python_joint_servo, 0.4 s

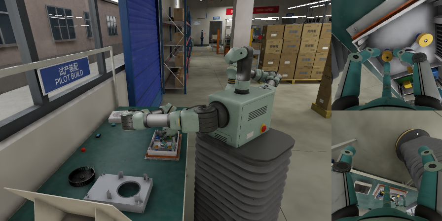R joints 101 75 -80 133 -120 128 65, 325 -344 1044, 1 1 -100, -63 78 0, 142, tips 0 -82 147, 71 41 146, -71 41 146. L joints 82 38 -96 124 -133 102 103, 391 146 864, 0 0 -100, 66 75 0, 35, tips 0 25 147, 22 -13 146, -22 -12 147. Torso joints 359. Base. Camera -508 827 1545, 75 -55 -36, -60 -80 -3
right.servo_j([1.763, 1.311, -1.397, 2.320, -2.093, 2.242, 1.131])
right.gripper.move(0.142)
right.move_thumb(0.000, -0.082, 0.147)
right.move_index(0.071, 0.041, 0.146)
right.move_middle(-0.071, 0.041, 0.146)
left.servo_j([1.426, 0.670, -1.679, 2.159, -2.326, 1.774, 1.804])
left.gripper.move(0.035)
left.move_thumb(0.000, 0.025, 0.147)
left.move_index(0.022, -0.013, 0.146)
left.move_middle(-0.022, -0.012, 0.147)
torso.move(0.359)
base.move(0.000, 0.000, 0.000)

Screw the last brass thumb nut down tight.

right.move_thumb(0.000, -0.082, 0.146)
left.servo_j([1.419, 0.676, -1.623, 2.169, -2.330, 1.836, 1.995])
left.gripper.move(0.012)
left.move_thumb(0.000, 0.013, 0.147)
left.move_index(0.012, -0.007, 0.146)
left.move_middle(-0.012, -0.007, 0.147)
base.move(0.000, 0.000, 0.001)
